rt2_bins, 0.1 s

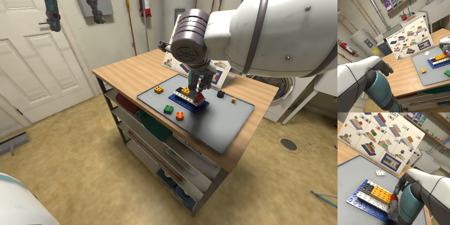R 682 137 63, 1 1 -100, 96 -30 0, 7, tips 24 39 133, 27 78 135, 9 55 79. L 536 496 300, 0 0 -100, -100 0 0, 119, tips 21 14 152, 30 -130 154, 6 -130 154. Camera 254 39 361, 64 35 -69, 48 -88 0

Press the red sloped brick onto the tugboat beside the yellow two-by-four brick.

0 129 128 127 128 128 128 255 128 128 128 128 128 128 128 128 128 128 128 128 128 128 128 0 128 128 128 128 128 128 128 128 128
